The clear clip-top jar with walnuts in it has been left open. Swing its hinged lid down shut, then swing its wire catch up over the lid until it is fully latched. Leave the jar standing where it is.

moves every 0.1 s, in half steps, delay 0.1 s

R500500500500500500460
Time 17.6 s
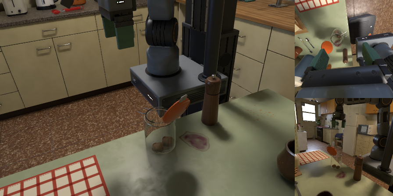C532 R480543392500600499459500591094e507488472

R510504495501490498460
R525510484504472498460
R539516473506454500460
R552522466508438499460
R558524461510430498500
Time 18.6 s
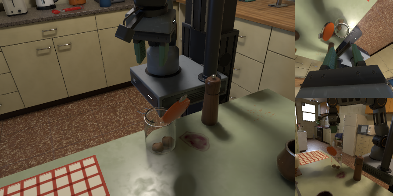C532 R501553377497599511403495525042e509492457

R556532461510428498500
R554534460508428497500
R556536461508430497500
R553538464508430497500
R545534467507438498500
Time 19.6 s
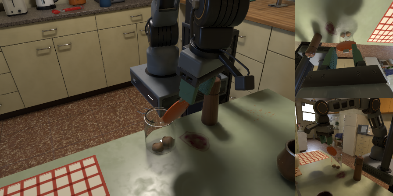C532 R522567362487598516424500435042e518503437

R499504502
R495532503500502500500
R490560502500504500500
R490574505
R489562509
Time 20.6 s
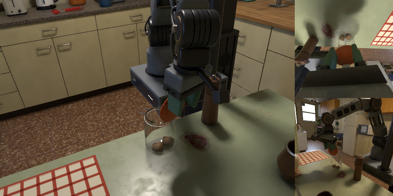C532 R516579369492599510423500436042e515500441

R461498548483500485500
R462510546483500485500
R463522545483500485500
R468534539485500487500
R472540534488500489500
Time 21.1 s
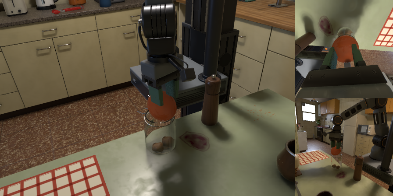C532 R506581381505600494423500436042e510492457

R482538524488500492500
R488532516490500494500
R493524508494500495500
R496518505495500496500
R499514502
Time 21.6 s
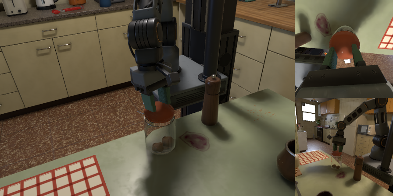C532 R502590386512598486423500436042e508491460

R499510502
R499508502
hold
R494498510498500496500
R486488519494500492500
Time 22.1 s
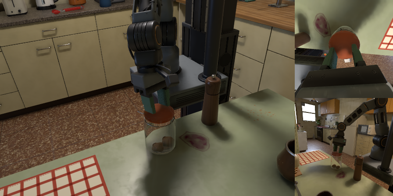C532 R502591386512598485423499436042e507491460

R474480533486500488500
R467484540483502485500
R466504542483502485500
R470522537485500487500
R482520521491500492500
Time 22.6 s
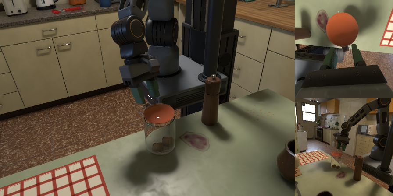C532 R494589395522593472422500437042e506489469

R493508508
hold
hold
R489524506500496500500
R478546513500494500500
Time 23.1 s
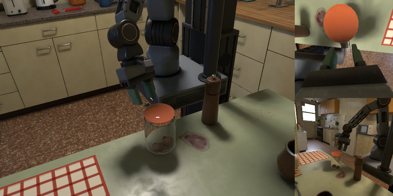C532 R493591397525592470423500437042e505489470

R477554517
R483546517
R490534515
R492522509500500500460
R496510505500500500460
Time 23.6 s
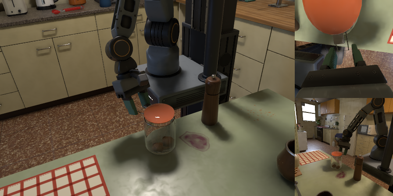C532 R488603401526592471424500435042e500491462

R499502502500500500460
hold
hold
R500500500500500500464
hold
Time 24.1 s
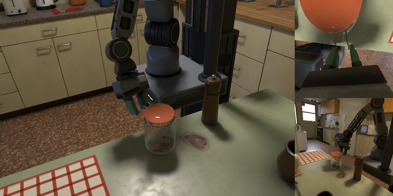C532 R488604401526592471424500435031e500491462

hold
R500500500502500501500
R499496502512500511500
R500492503524500521500
R499488504535498530500
R497486503541498536500
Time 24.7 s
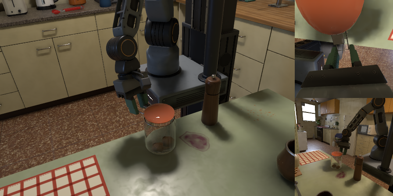C532 R488603401516597481424500435031e501491462

R497484500544500538500
R497484500545500540500
R498484499545500540500
R501484496544500538500
R502484494544500538500
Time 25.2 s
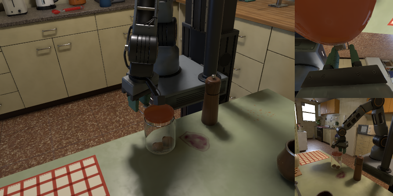C532 R487598402483596521424500435031e506493455

R505486494542500537500
R505488494536500532500
R505492497527500524512
R504496498515500513500
hold
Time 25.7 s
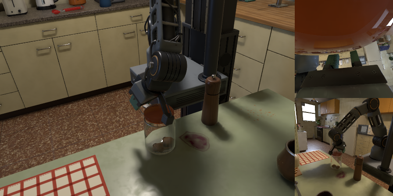C532 R488595400458577548424499435031e510500441

hold
hold
hold
R500502500498500496500
R499504502485500484500
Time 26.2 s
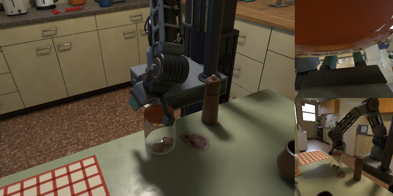C532 R488595400458577548424499435043e511501440

R497504503468500472500
R499506504456500462500
R500508503450500456500
R500510500447502454500
R503508500447502454500
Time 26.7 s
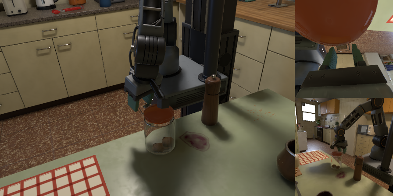C532 R488597401484597519424500435043e507494452

R504508498447500454500
R503508497449500455500
R501506496455500463500
R501504496464500471500
R503502497480500483500
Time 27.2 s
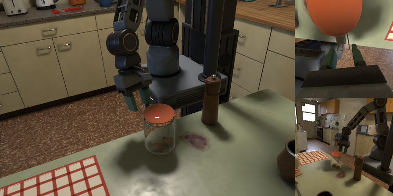C532 R489599400520595476424500435043e503490465

R501500498492500493500
R501500498
hold
hold
R498500499
R497498497500498500460
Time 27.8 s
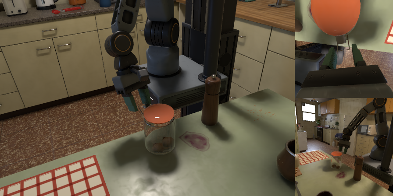C532 R489599400525592471424500435043e502490465

R497498497500498500460
R498500499500498500460
R500500500500500500462
hold
hold
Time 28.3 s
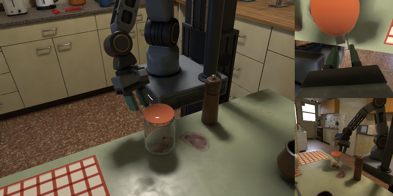C532 R488599399525592471425500434031e502490465

R500500500502500501500
R502498501511500509500
R503494500523500520500
R504492498533498529500
R503492497539498534500
R502492494542500537500
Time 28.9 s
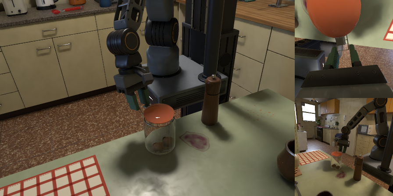C532 R489598399514598484425500434031e504490464

R502494494542500537500
R504494493542500537500
R505496491542500537500
R505498491542500537500
R505498491541500536500
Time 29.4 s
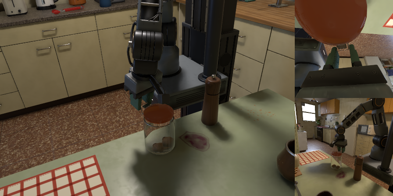C532 R490595398481596522425500434031e507494453

R505498494536500532500
R504500495530498526500
R501502498523498520500
R500502500515500513512
hold
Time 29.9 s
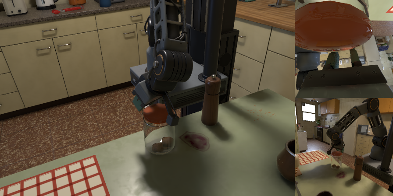C532 R491593397458577547425500434031e512501439

R500504500
hold
hold
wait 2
R496486505494498495500
R492472509485498487500
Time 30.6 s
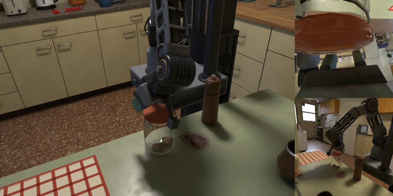C532 R491594397456575550425500434043e512502437

R487456515476498479500
R484446518471500472500
R483440520465500467500
R485442517462500467500
R491454511467500471500
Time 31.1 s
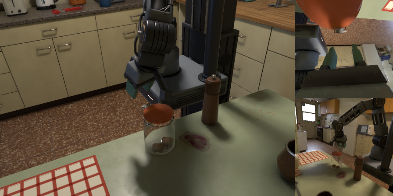C532 R487582400472591531426500433043e509492456

R495468506474500478500
R497484503486500488500
R499494502
hold
hold
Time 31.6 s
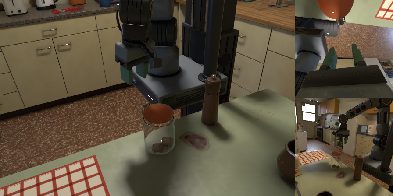C532 R486575402488598512426499433043e508489470

hold
hold
hold
hold
hold
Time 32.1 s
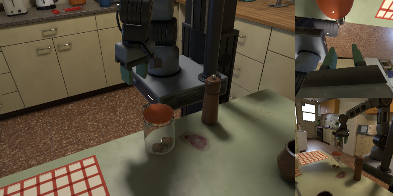C532 R486575402488598513426499433043e508489470

hold
hold
hold
hold
hold
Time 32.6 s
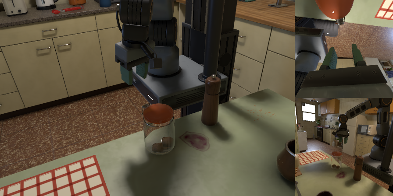C532 R486575402488598513426499433043e508489470

done
